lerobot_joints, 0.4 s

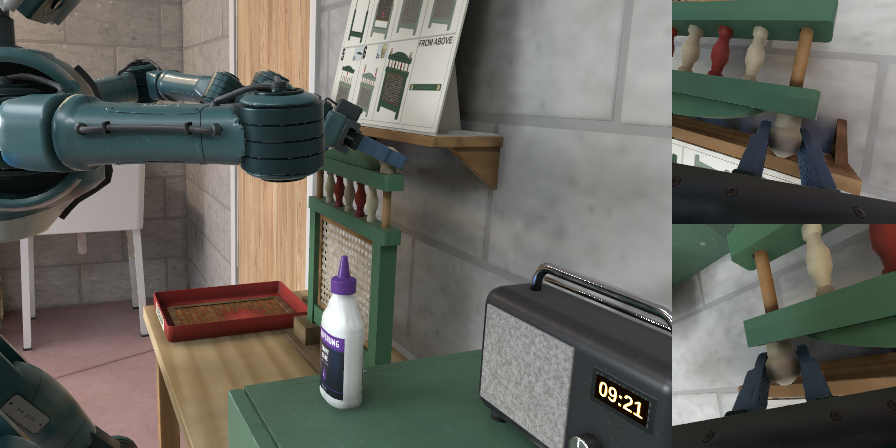R joints 91 37 -83 117 -152 102 -92, 558 -180 401, 85 -33 -41, 36 93 -1, 29. L joints 106 48 -99 121 -141 53 -106, 555 101 403, 85 -33 -41, 36 93 0, 29. Torso joints 330. Base. Camera 107 -1023 499, 38 90 -20, 92 -38 3
{"right_j1.pos": 91.4, "right_j2.pos": 37.5, "right_j3.pos": -83.5, "right_j4.pos": 116.8, "right_j5.pos": -152.0, "right_j6.pos": 102.3, "right_j7.pos": -91.8, "right_grip.pos": 26, "left_j1.pos": 105.7, "left_j2.pos": 48.1, "left_j3.pos": -99.1, "left_j4.pos": 120.7, "left_j5.pos": -141.0, "left_j6.pos": 53.0, "left_j7.pos": -105.6, "left_grip.pos": 26, "t1.pos": 330.0, "forward.pos": 0.0, "left.pos": 0.0, "turn_left.pos": 0.0}

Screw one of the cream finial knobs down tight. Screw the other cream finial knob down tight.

{"right_j1.pos": 91.3, "right_j2.pos": 37.1, "right_j3.pos": -83.5, "right_j4.pos": 116.5, "right_j5.pos": -152.1, "right_j6.pos": 103.0, "right_j7.pos": -91.1, "right_grip.pos": 40, "left_j1.pos": 105.6, "left_j2.pos": 47.8, "left_j3.pos": -99.1, "left_j4.pos": 120.4, "left_j5.pos": -140.6, "left_j6.pos": 51.7, "left_j7.pos": -106.4, "left_grip.pos": 39, "t1.pos": 330.1, "forward.pos": 0.0, "left.pos": 0.1, "turn_left.pos": 0.0}
